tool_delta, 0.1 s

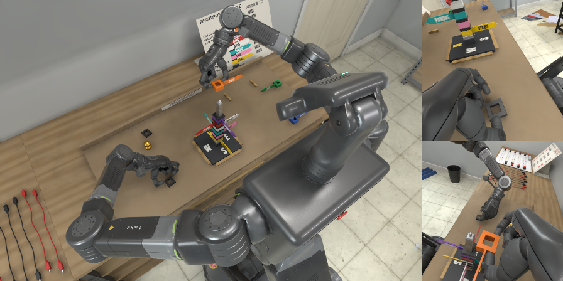R 24 689 655, 21 91 -36, -86 0 -50, 16, tips 17 25 107, 17 67 108, 6 45 63, -10 43 56, -22 42 51. L -154 966 428, 29 90 -33, -75 0 -67, 26, tips 16 -18 107, 16 -75 108, 6 -44 74, -10 -40 66, -21 -39 60. Base. Camera 1004, 1 85 53, 100 -1 0

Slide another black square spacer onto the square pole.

R504520505503501492485t501512495i502488494m500500500r500500500l500500500 L500500500500500500501t500500500i500499500m500500500r500500499l500500499 B500500500
